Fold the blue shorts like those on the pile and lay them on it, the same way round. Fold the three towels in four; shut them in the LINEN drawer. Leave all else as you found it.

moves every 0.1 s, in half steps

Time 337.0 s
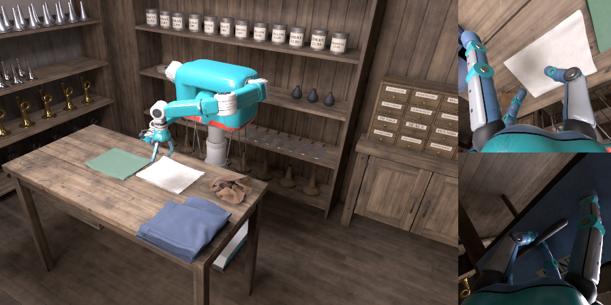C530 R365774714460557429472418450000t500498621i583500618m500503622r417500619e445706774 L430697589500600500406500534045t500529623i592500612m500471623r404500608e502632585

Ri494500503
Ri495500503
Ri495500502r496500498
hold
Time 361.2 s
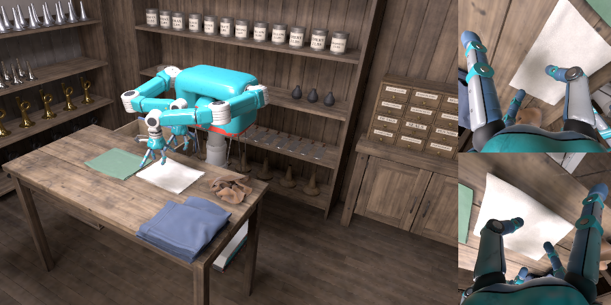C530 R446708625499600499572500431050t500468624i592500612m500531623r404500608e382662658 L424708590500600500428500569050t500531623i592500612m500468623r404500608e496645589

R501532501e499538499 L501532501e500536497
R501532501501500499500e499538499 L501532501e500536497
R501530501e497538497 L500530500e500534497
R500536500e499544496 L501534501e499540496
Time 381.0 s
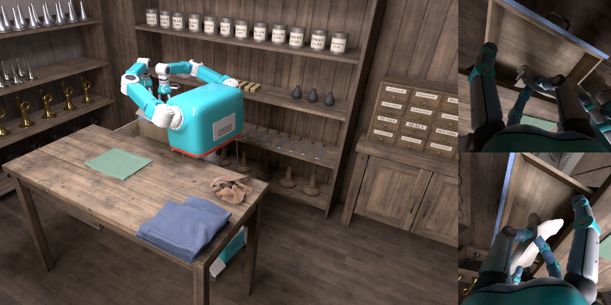C530 R410695735500600500423500437001t500491620i575500622m500506619r424500622e451656793 L377695760500600500577500563002t500507621i575500622m500492621r424500622e372651689

L507498504
L504498502
L493498498
hold
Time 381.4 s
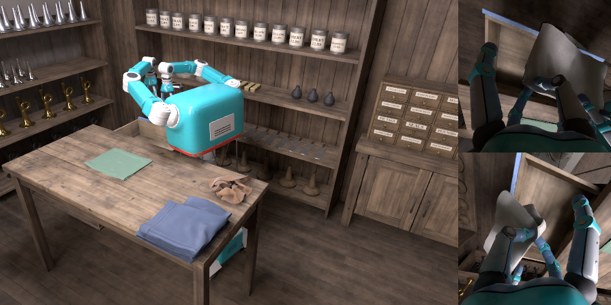C530 R412695740500600499419500441001t500491620i575500622m500506619r424500622e456656795 L380696767500600499581500559002t500507621i575500622m500492621r424500622e372651696

hold
R504496502500502500500 L508498503500502500500 B502503471
R511498514500506500500 L518500519500506500500
R508500514 L516502520
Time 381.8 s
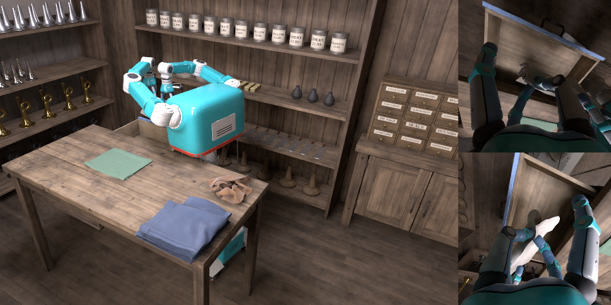C530 R414695740500600500418500443001t500491620i575500622m500506619r424500622e458656796 L384696768500600500582500557002t500507621i575500622m500492621r424500622e375651696

R503496492500498500500 L496494496501498501500
R488496484500496500500 L484496480500496500500
R490498490500496500500 L485498484500496500500
L495496491
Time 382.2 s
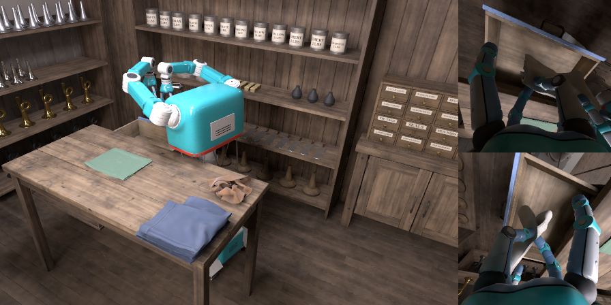C530 R412695739500600499419500441001t500491620i575500622m500506619r424500622e456656795 L381696767500600500581500559002t500507621i575500622m500492621r424500622e372651695

R502496496
hold
R501498501 L503498500
R503498500 L503498500
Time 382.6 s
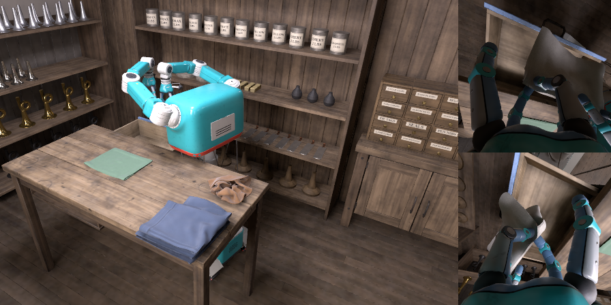C530 R411695739500600500420500440001t500491620i575500622m500506619r424500622e455656795 L380696766500600500581500559002t500507621i575500622m500492621r424500622e372651695

hold
L503496500
hold
hold
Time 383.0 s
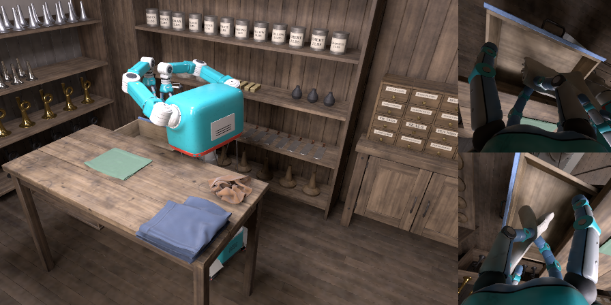C530 R412695739500600500420500440001t500491620i575500622m500506619r424500622e455656795 L380695766500600500581500559002t500507621i575500622m500492621r424500622e372651695

hold
hold
hold
hold
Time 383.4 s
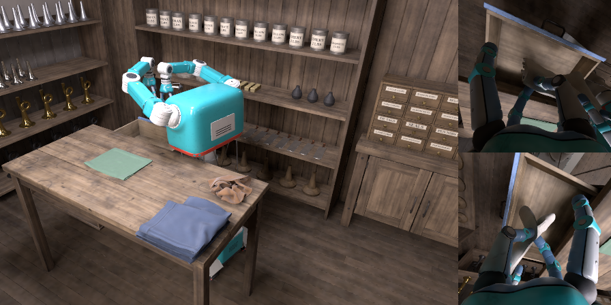C530 R412695739500600500420500440001t500491620i575500622m500506619r424500622e455656795 L380695766500600500581500559002t500507621i575500622m500492621r424500622e372651695

hold
hold
hold
hold
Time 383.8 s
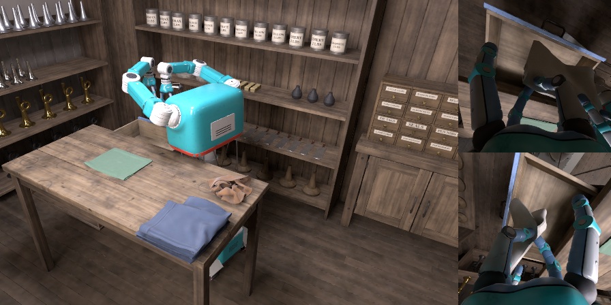C530 R412695739500600500420500440001t500491620i575500622m500506619r424500622e455656795 L380695766500600500581500559002t500507621i575500622m500492621r424500622e372651695

hold
hold
hold
hold
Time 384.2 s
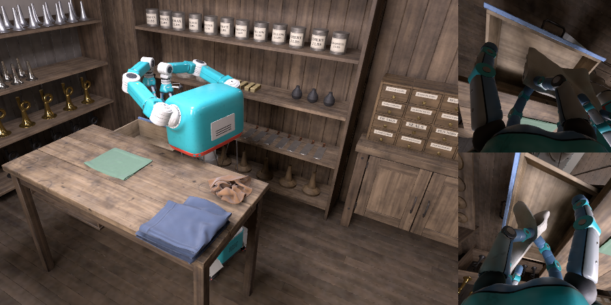C530 R412695739500600500420500440001t500491620i575500622m500506619r424500622e455656795 L380695766500600500581500559002t500507621i575500622m500492621r424500622e372651695

hold
hold
hold
hold
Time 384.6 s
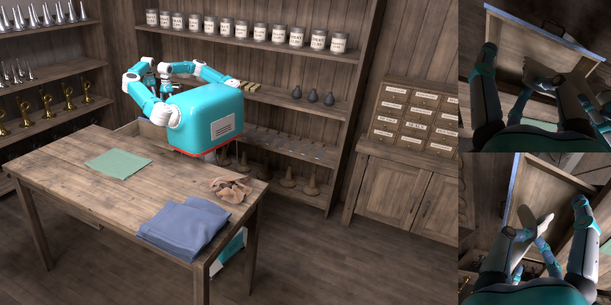C530 R412695739500600500420500440001t500491620i575500622m500506619r424500622e455656795 L380695766500600500581500559002t500507621i575500622m500492621r424500622e372651695

hold
hold
hold
hold
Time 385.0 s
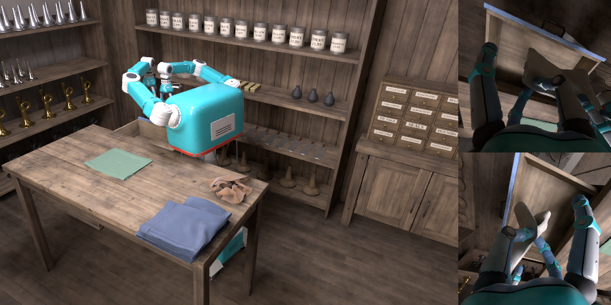C530 R412695739500600500420500440001t500491620i575500622m500506619r424500622e455656795 L380695766500600500581500559002t500507621i575500622m500492621r424500622e372651695

hold
hold
hold
hold
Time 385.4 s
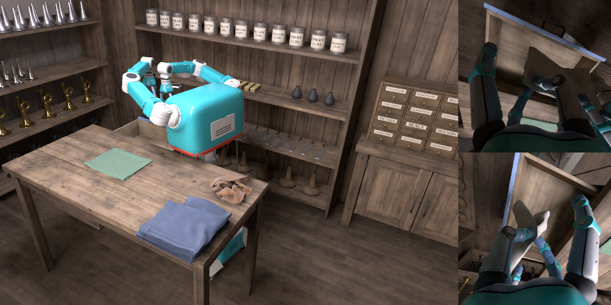C530 R412695739500600500420500440001t500491620i575500622m500506619r424500622e455656795 L380695766500600500581500559002t500507621i575500622m500492621r424500622e372651695

hold
hold
hold
hold
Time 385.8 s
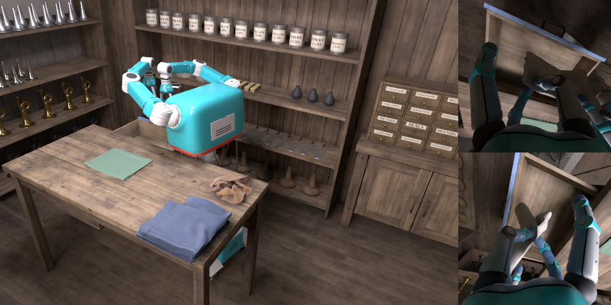C530 R412695739500600500420500440001t500491620i575500622m500506619r424500622e455656795 L380695766500600500581500559002t500507621i575500622m500492621r424500622e372651695

hold
hold
hold
hold
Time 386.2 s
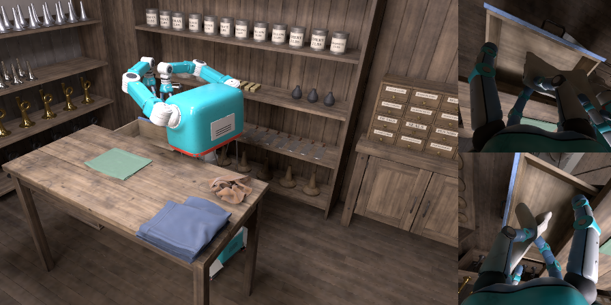C530 R412695739500600500420500440001t500491620i575500622m500506619r424500622e455656795 L380695766500600500581500559002t500507621i575500622m500492621r424500622e372651695

hold
hold
hold
hold
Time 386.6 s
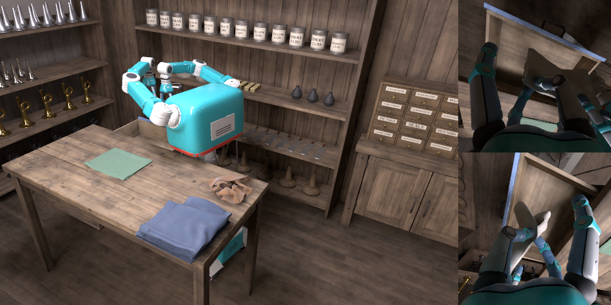C530 R412695739500600500420500440001t500491620i575500622m500506619r424500622e455656795 L380695766500600500581500559002t500507621i575500622m500492621r424500622e372651695

hold
hold
hold
hold
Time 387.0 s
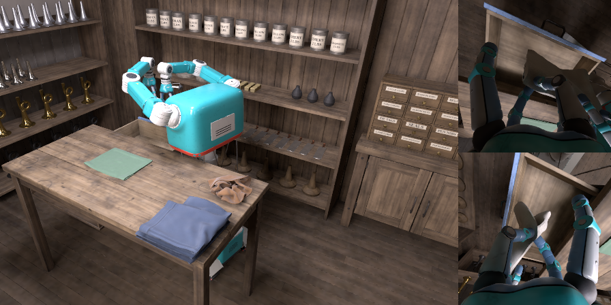C530 R412695739500600500420500440001t500491620i575500622m500506619r424500622e455656795 L380695766500600500581500559002t500507621i575500622m500492621r424500622e372651695

hold
hold
hold
hold
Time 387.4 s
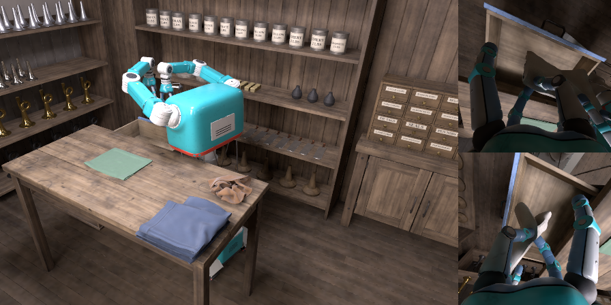C530 R412695739500600500420500440001t500491620i575500622m500506619r424500622e455656795 L380695766500600500581500559002t500507621i575500622m500492621r424500622e372651695

hold
hold
hold
hold
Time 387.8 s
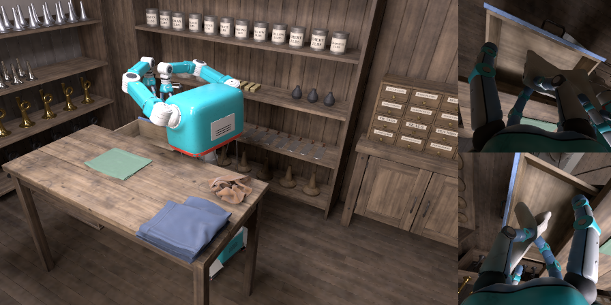C530 R412695739500600500420500440001t500491620i575500622m500506619r424500622e455656795 L380695766500600500581500559002t500507621i575500622m500492621r424500622e372651695

hold
hold
hold
hold
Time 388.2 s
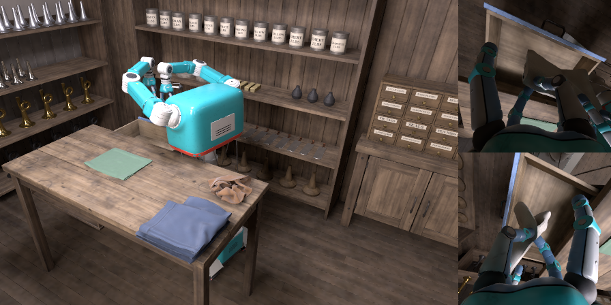C530 R412695739500600500420500440001t500491620i575500622m500506619r424500622e455656795 L380695767500600500581500559002t500507621i575500622m500492621r424500622e372651695

hold
hold
hold
hold
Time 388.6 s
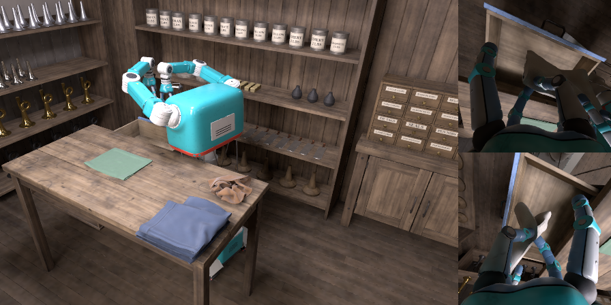C530 R412695739500600500420500440001t500491620i575500622m500506619r424500622e455656795 L380695767500600500581500559002t500507621i575500622m500492621r424500622e372651695

hold
hold
hold
hold
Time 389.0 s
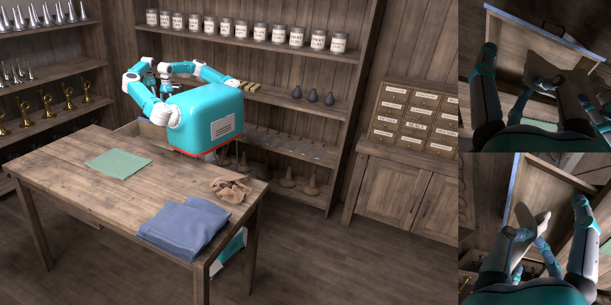C530 R412695739500600500420500440001t500491620i575500622m500506619r424500622e455656795 L380695767500600500581500559002t500507621i575500622m500492621r424500622e372651695

hold
hold
hold
hold
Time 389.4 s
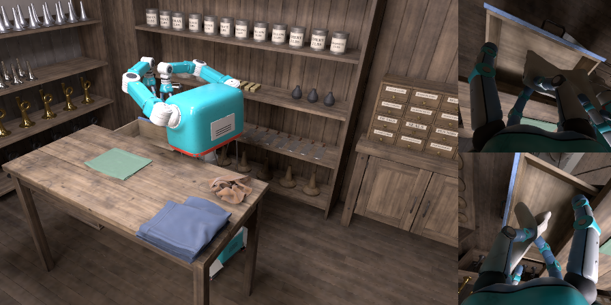C530 R412695739500600500420500440001t500491620i575500622m500506619r424500622e455656795 L380695767500600500581500559002t500507621i575500622m500492621r424500622e372651695

R503504497499498501500 L500502494499498501500
R503512494496494504500 L498510489494496503500
R505522490493490507500 L495518480493492504500
R505530487491486508500 L494524476493486507500
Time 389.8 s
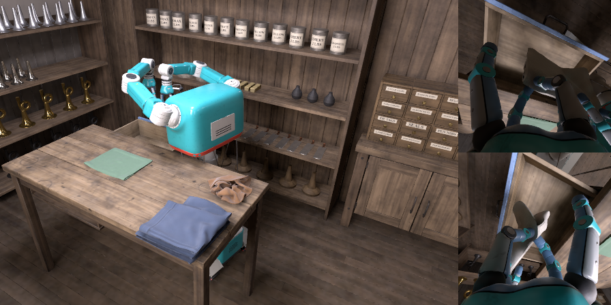C530 R412698738498600497422496437001t500491620i575500622m500506619r424500622e456659797 L380698764498600497578504562002t500507621i575500622m500492621r424500622e371651694

R505538485488482508500 L491530470491484508500
R503544483487482509500 L488534467488484508500
R502546482486484511500 L487538466487484509500
R498546480486488511500 L488538467487486509500
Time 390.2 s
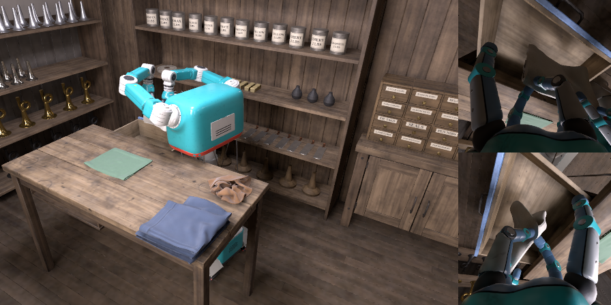C530 R412708735492599487431485429001t500491620i575500622m500506619r424500622e458668800 L377706758493599488570513570002t500507621i575500622m500491621r424500622e368654692

R496546479484492509500 L488540470486488508500
R494544479484494509500 L488542473484492509500
R494542479484498509500 L488544476484496509500
R492542477484500509500 L489544477484500509500
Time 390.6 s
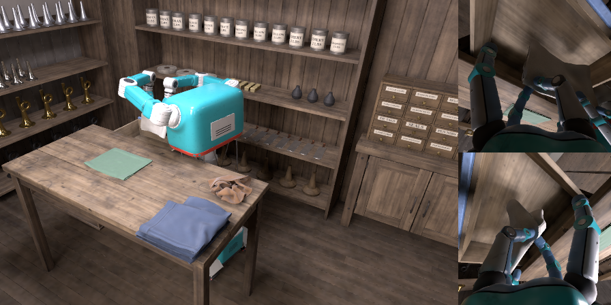C530 R410718730486596475436472429001t500491620i575500622m500506619r424500622e460679801 L374716751487596477564526572002t500507621i575500622m500491621r424500622e367658693

R489542477484500509500 L489544477484500509500
R489542477484498509500 L489544477483500511500m500530475
R489542477484500509500 L488544476483500511500
R491542476486500508500 L488544476484500509500
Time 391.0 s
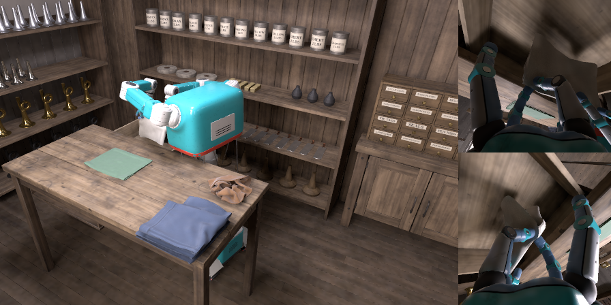C530 R407728725479591464438459433001t500491620i575500622m500507619r424500622e462689801 L371726746480591465562540568002t500506620i575500622m500491621r424500622e368663695

R488540473486500508500 L487540474486500508500
R487538471486500508500 L485538470486500508500
R485536470487500509500 L484538468486500508500
R484534468488500508500m500473477 L483536467486500508500
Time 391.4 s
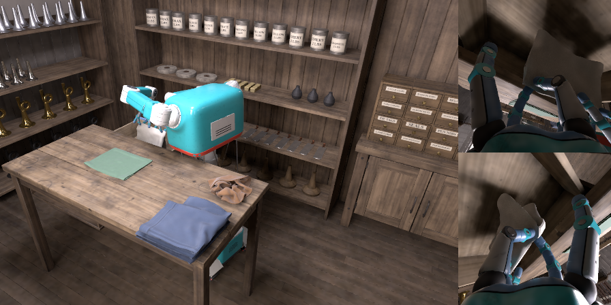C530 R404736719474585455441449437001t500492620i575500622m500507620r424500622e464699799 L368735740475586455559550563002t500506620i575500622m500491621r424500622e368669695

R484532468487500507500 L481534465486500508500
R485532467487500507500 L484534466487500507500e500512500
R487530468490500507500 L485530470490500507500e501504501
R488524473491500505500 L487524474490500507500e504506504
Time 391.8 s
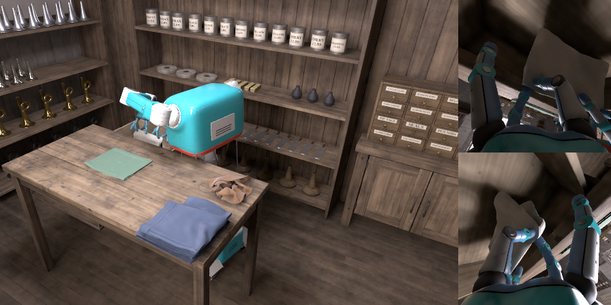C530 R400744712470580447444441442001t500492620i575500622m500507620r424500622e464707794 L364743733471580447556559558002t500506620i575500622m500491621r424500622e368671695

R492516480493500504500 L489518480491500505500
R493510487496500504500 L492512486
R497504491497500503500 L497504491499500501500
R502500496 L499500496499500501500
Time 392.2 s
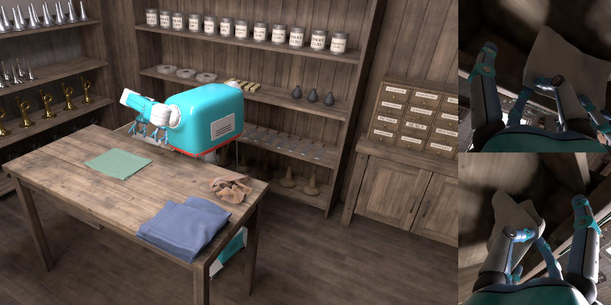C530 R398747709468577444445437445001t500492620i575500622m500507620r424500622e464711792 L362746729469577444555563555002t500506620i575500622m500491621r424500622e368673695

hold
hold
L501496499
hold
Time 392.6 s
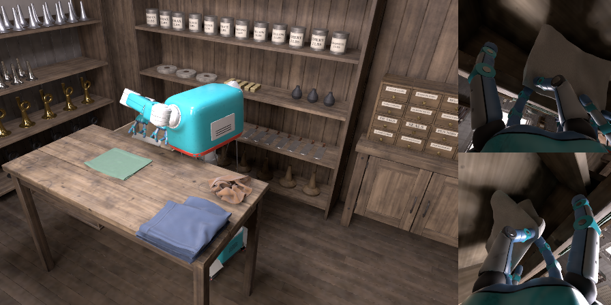C530 R398747709468577444445437445001t500492620i575500622m500507620r424500622e464711792 L362747729468576444555563555002t500506620i575500622m500491621r424500622e368673695

hold
hold
hold
hold
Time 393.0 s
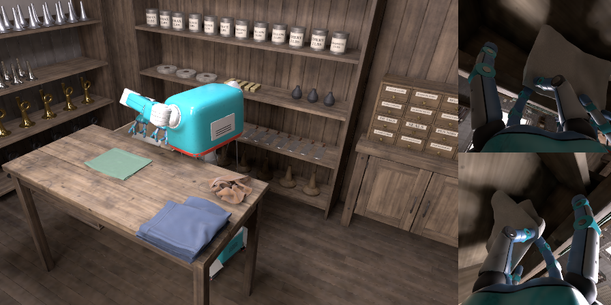C530 R398747709468577444445437445001t500492620i575500622m500507620r424500622e464711792 L362746729468576444555563555002t500506620i575500622m500491621r424500622e368673695

hold
hold
hold
hold
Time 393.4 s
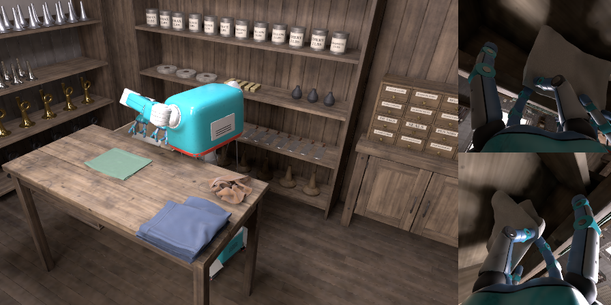C530 R398747709468577444445437445001t500492620i575500622m500507620r424500622e464711792 L362746729468576444555563555002t500506620i575500622m500491621r424500622e368673695

hold
hold
hold
hold
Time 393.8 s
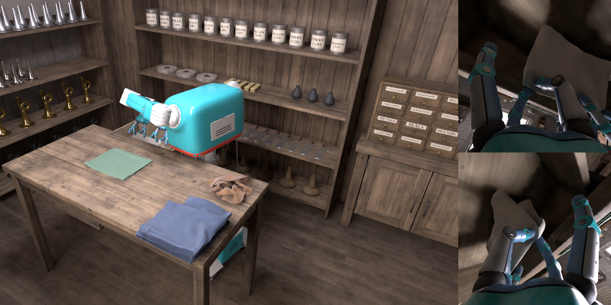C530 R398747709468577444445437445001t500492620i575500622m500507620r424500622e464711792 L362746729468576444555563555002t500506620i575500622m500491621r424500622e368673695

hold
hold
hold
hold
